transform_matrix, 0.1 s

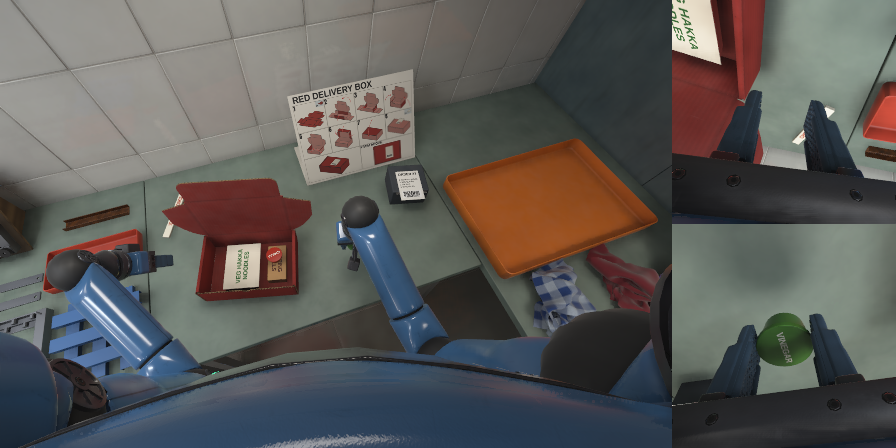R 456 -83 127, 17 -2 -98, 0 100 -1, 46. L 426 420 160, 42 -16 -89, 0 98 -17, 40. Base. Head -5 61. Camera 96 -5 888, 49 -4 -87, -8 -100 0
right matrix: -0.985 0.003 0.174 0.456 0.001 1.000 -0.015 -0.083 -0.174 -0.015 -0.985 0.127; gripper: 0.046
left matrix: -0.906 0.002 0.423 0.426 -0.072 0.985 -0.159 0.420 -0.417 -0.174 -0.892 0.160; gripper: 0.040
base: 0.000 0.000 0.000
head: -0.079 1.061

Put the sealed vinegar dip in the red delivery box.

right matrix: -0.985 0.002 0.174 0.458 0.001 1.000 -0.007 -0.017 -0.174 -0.007 -0.985 0.127; gripper: 0.041
left matrix: -0.906 0.003 0.423 0.426 -0.072 0.985 -0.160 0.420 -0.417 -0.175 -0.892 0.160
